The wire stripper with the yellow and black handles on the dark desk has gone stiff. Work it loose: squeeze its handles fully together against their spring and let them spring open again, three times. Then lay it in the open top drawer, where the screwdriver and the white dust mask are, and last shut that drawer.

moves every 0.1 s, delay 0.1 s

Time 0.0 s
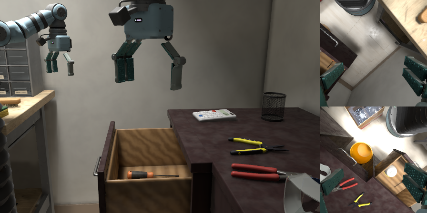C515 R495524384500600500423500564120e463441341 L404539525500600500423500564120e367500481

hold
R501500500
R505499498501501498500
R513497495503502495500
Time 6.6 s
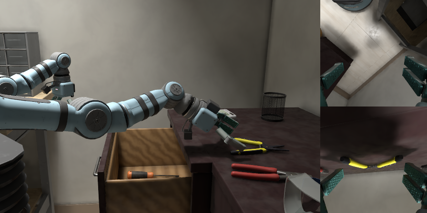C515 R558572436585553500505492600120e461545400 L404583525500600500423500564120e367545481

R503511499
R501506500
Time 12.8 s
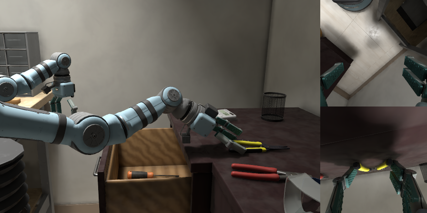C515 R555572436585552505503485599067e460554396 L404583525500600500423500564120e367545481

R500500500500500500490
R500500500500500500490
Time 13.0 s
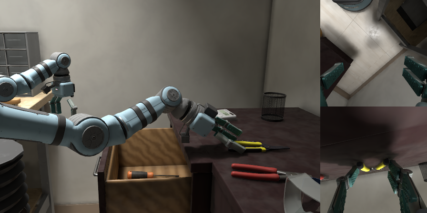C515 R555572436585552505504484599058e460554396 L404583525500600500423500564120e367545481

R500500499500500500490
R500500499500500500490
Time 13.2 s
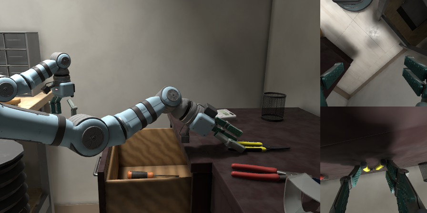C515 R555572436585552505504484599051e460554396 L404583525500600500423500564120e367545481

hold
hold
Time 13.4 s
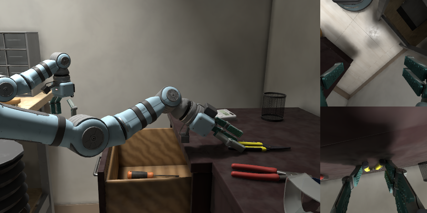C515 R555572436585552506503484599051e460554396 L404583525500600500423500564120e367545481

hold
R487499496
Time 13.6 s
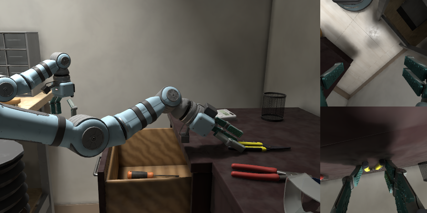C515 R555572436585552506503484599050e460554396 L404583525500600500423500564120e367545481

R474497492
R468497490501500500500
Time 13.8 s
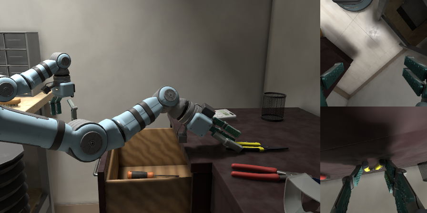C515 R550572434585552506503484599050e457561394 L404584525500600500423500564120e367545481

R470499490
R474501492501501500500
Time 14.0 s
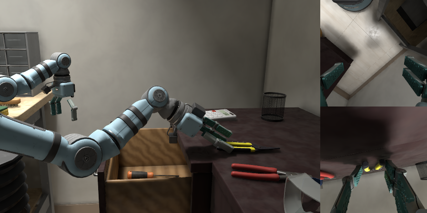C515 R543572432585552507503483598050e455567391 L404583525500600500423500564120e367544481

R479503494500501500515
R489503497499501500500
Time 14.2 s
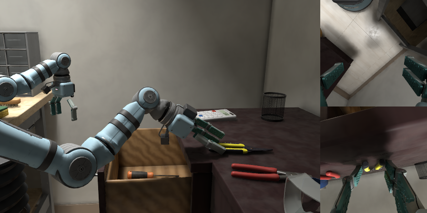C515 R539572431585552507503482598050e452571389 L404583525500600500423500564120e367545481

R496502499497500500539
R501502501496500500500
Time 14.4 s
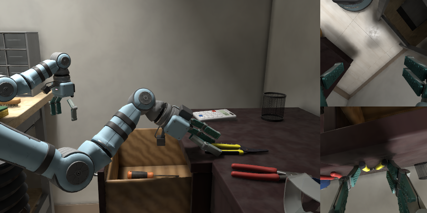C515 R538572431585552506503484599076e452571390 L404583525500600500423500564120e367545481

R504502501495500501537
R506503501496501501500
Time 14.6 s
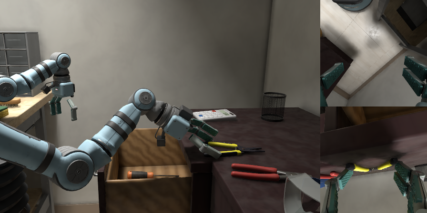C515 R538573431585552504503488599098e452570391 L404583525500600500423500564120e367545481

R506503500497500500522
R503502500498500500500
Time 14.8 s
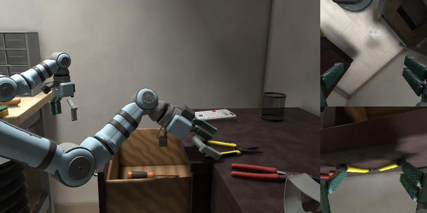C515 R540574431585553502504490599120e452569392 L404583525500600500423500564120e367545481

R501499500
R500491500
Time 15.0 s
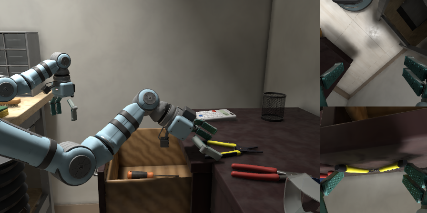C515 R540574431585553501504491600120e452569392 L404583525500600500423500564120e367545481

R500484499500498501487
R500484498500496505500
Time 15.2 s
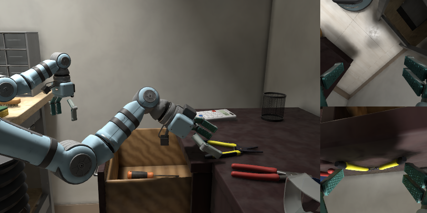C515 R540571431585553502503491600117e453568392 L404583525500600500423500564120e367545481

R501489496500495508473
R502493493500493511500
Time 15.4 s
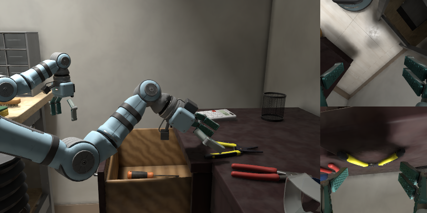C515 R540568430581558505500491600100e456565391 L404583525500600500423500564120e367545481

R504493491499491514472
R506494491498490515500
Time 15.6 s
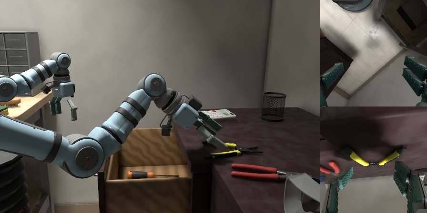C515 R541567429575565510494492599082e460561389 L404583525500600500423500564120e367545481

R507496491498490515472
R507497491498490515500
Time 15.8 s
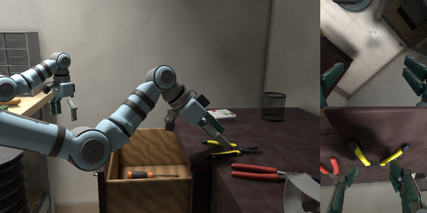C515 R543566427566573514488493599064e464555387 L404583525500600500423500564120e367545481

R507498492497490515476
R507499492497491514500
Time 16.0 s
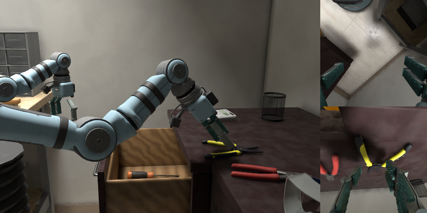C515 R544566425557581516481493598046e467548387 L404583525500600500423500564120e367545481

R507500494498492511486
R507500495498494508500
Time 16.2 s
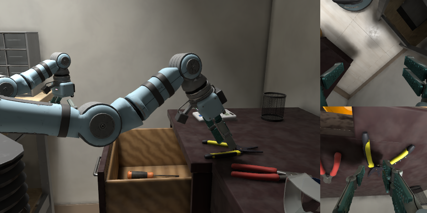C515 R546566424548586518476493597033e470541387 L404583525500600500423500564120e367545481

R504500496498495506500
R501500498499497504500
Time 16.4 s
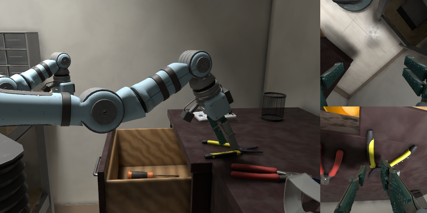C515 R547567423543588519473493596032e471534387 L404583525500600500423500564120e367545481

R500500500499499501500
hold
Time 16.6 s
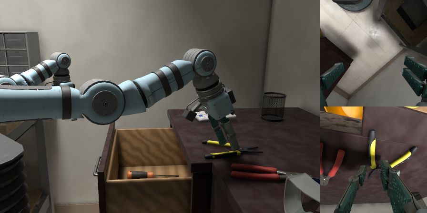C515 R547567423541589519472493596032e471532387 L404583525500600500423500564120e367545481

hold
R501506499500501501500
